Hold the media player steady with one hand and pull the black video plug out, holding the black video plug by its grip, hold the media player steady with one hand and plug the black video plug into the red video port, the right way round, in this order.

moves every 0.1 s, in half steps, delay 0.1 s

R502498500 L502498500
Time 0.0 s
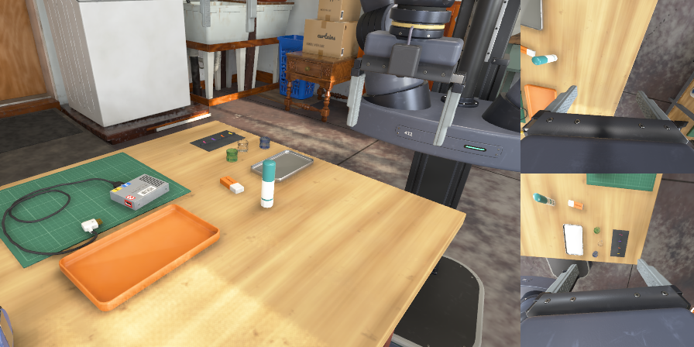C529 R485526469500600500415500552110e554445500 L552548371500600500585500448110e621462400

R504502500 L502502500
R504514500e500516500 L504514500e500516500
R504530500e500534500 L504530500e500534500
R502542500e498544500 L502544502e500546500
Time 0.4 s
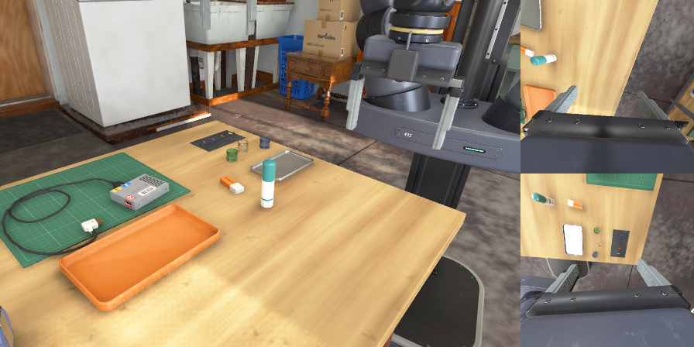C529 R485531469500600500415500552110e554448500 L552553371500600500585500448110e620466400

R502550500e496544498 L502552502e496548498
R502550502e496544498 L504552500e496546498
R502542500e498542500 L502542500e498542500
R504538502e500542500 L502538500e500542500
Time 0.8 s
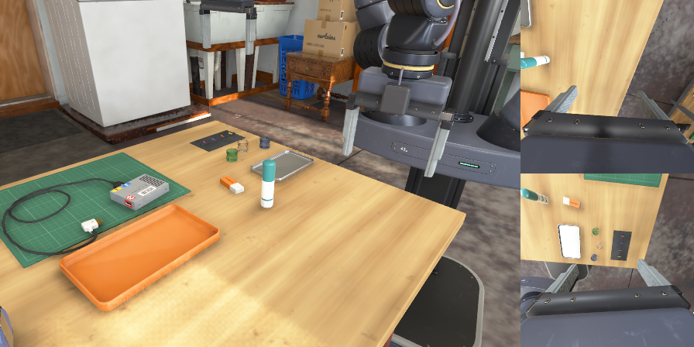C529 R485540469500600500415500552110e553458500 L552562371500600500585500448110e620475399

R502538502e500542498 L502538500e500542500
R502540500e500542500 L502538500e500542500
R502540500e498542500 L502540500e500542500
R504538502e500542500 L502538502e500542500
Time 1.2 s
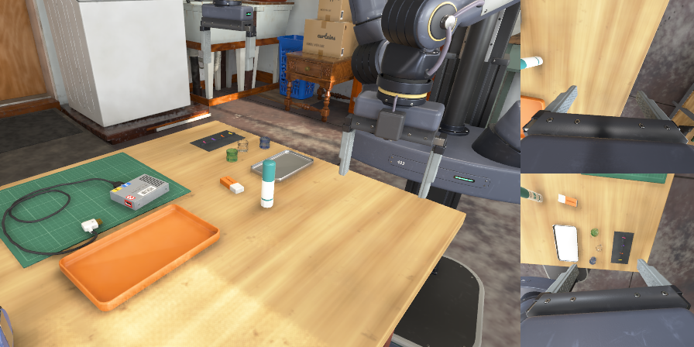C529 R485549469500600500415500552110e553466500 L552571371500600500585500448110e620484399

R504530500e502542500 L502532500e502540500
R502518500e502532500 L502518500e502530502
hold
hold
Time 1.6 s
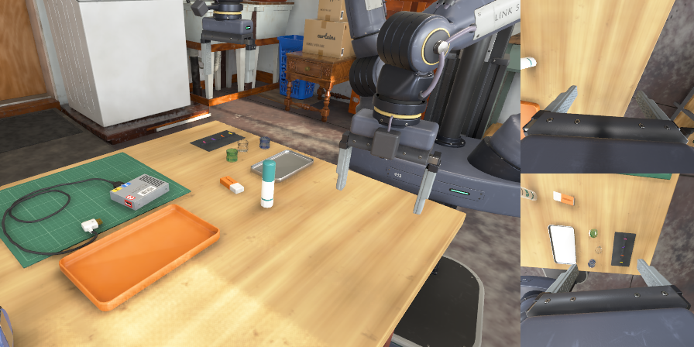C529 R485553469500600500415500552110e554473500 L552575371500600500585500448110e621490400

hold
hold
hold
R497502492500506500500 L504500500500544500500
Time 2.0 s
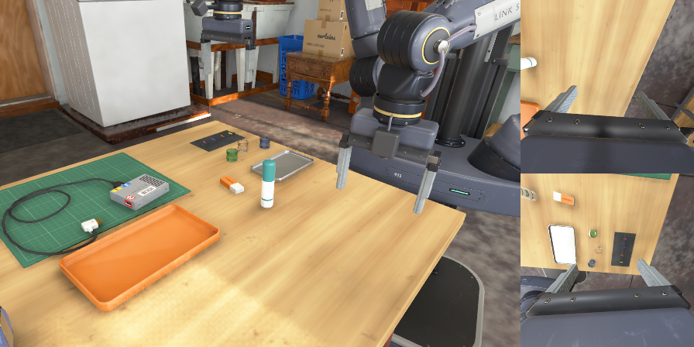C529 R485553469500600500415500552110e554472500 L552575371500600500585500448110e620490400

R489504481500512502500 L504500500500588500500
R482506469500518502500 L502500500500610500500
R477508464502522502500 L502498500500610500500
R473510460502524502500 L502498500500612500500
